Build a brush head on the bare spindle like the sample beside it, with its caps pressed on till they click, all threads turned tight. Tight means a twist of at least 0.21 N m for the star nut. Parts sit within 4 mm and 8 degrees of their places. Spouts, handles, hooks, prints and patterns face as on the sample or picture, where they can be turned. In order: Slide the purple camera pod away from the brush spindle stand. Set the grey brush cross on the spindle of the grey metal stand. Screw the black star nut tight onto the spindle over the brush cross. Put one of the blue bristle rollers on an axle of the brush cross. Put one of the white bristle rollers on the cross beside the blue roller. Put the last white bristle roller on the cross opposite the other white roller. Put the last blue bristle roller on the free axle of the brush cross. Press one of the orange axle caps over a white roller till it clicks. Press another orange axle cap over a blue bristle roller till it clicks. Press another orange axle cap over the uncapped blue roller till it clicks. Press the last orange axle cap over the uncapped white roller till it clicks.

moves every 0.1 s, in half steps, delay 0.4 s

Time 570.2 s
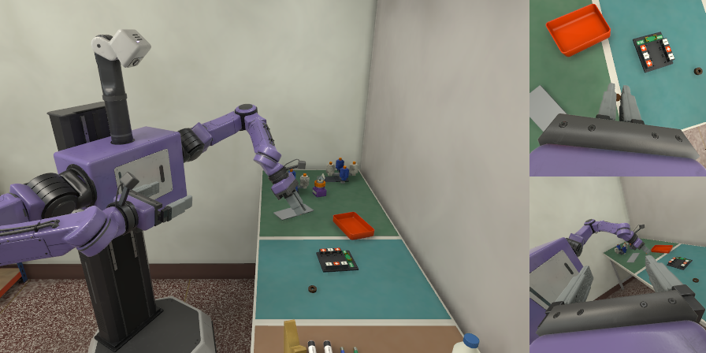C523 R444589439549507587586512450094e334591381 L529642513553582480464500407012e478584603

L476486677502448500500
L463484674502448500500
L455484673504450500500
L449484671504450502500
L445486668502452502500
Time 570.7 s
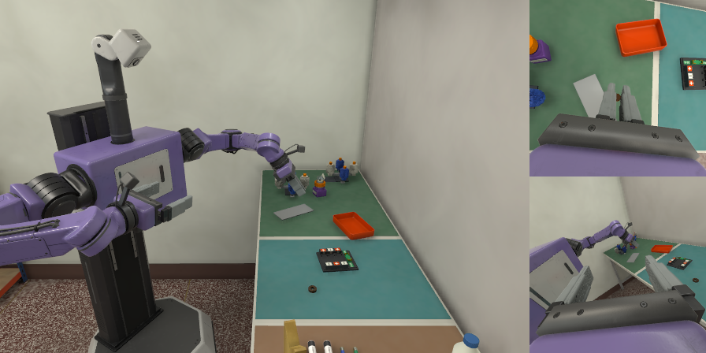C523 R444589439549507587586512450094e334591381 L531638543556583496494499400012e459612616

L444492662502452502500
L447500651502456502500
L453510631502462502500
L463520606502468500500
L474528573502478500500
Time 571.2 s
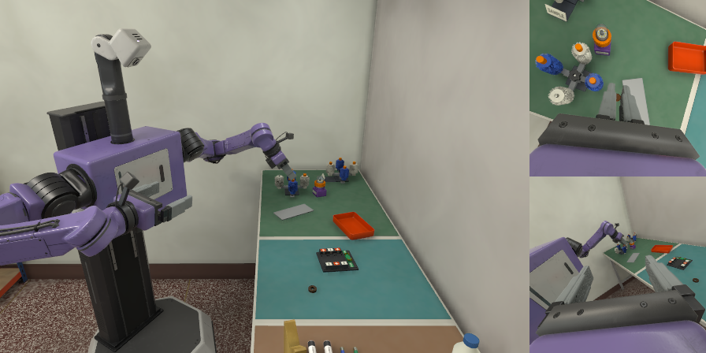C523 R444589439549507587586512450094e334591381 L524635574555583513524499403012e437624618

L484530544
L492522521
hold
hold
hold
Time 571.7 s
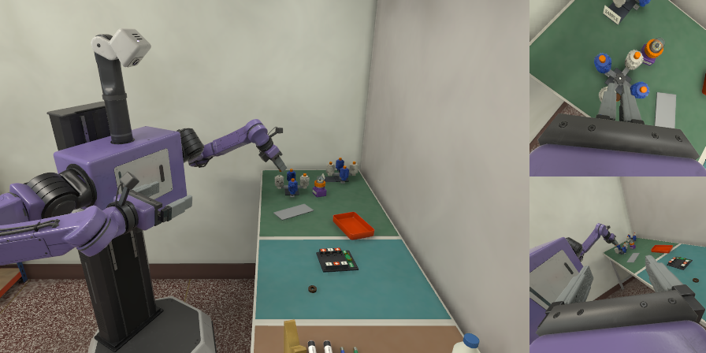C523 R444589439549507587586512450094e334591381 L516637597550583525546499411012e421628617

hold
L500504500
L500508500
L500512500
L500514500
L500516500
